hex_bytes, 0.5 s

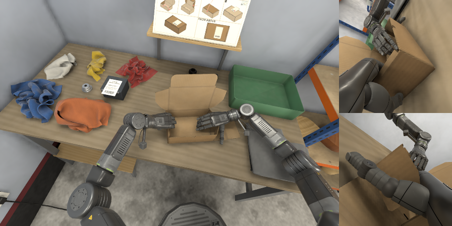R 242 742 407, -52 85 9, -82 -47 -33, 47, tips 118 39 55, 22 106 124, 5 95 125, -13 87 121, -29 103 103. L 32 708 388, 18 91 37, -97 22 -7, 13, tips 16 -37 122, 21 -66 125, 4 -65 126, -12 -66 122, -28 -66 110. Base. Camera 734, 5 83 55, 100 -6 0

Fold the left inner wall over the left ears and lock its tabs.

80080080080080080081D8008008008008008007F37F780C8008008008008008008087DA7E36F740B8A0FF48008008008008008007FD8117F080B8127F08078177FA800800800
